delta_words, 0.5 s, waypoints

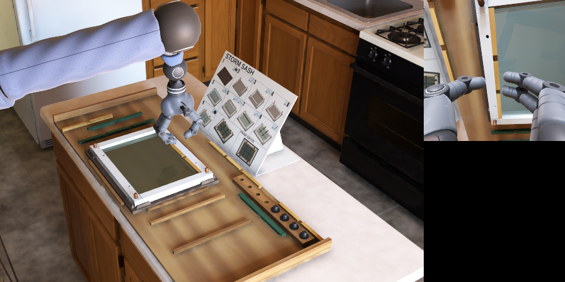R -100 1055 1641, 3 100 0, -92 3 -40, 31, tips 0 -28 160, 15 26 161, -15 26 161. Base. Camera 1150, 0 54 84, 100 -1 0

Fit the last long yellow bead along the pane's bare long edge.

R right 18 up 2 away 12 tipnear 1 cw 33 tipright 4 open 42t500479516i500522518m500522518 B500500500
